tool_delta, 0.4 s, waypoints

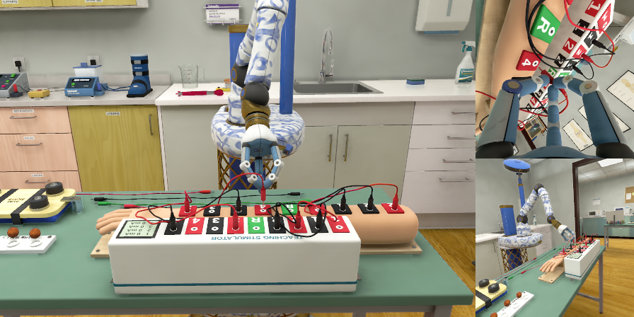R 50 338 761, 4 65 -76, 2 -76 -65, 6, tips 0 -19 146, 8 1 142, -6 0 141. Base. Camera 1297, -1 34 94, 100 2 0

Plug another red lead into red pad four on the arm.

R501491507500500500494t500501501i490500495m511499493 B500500500
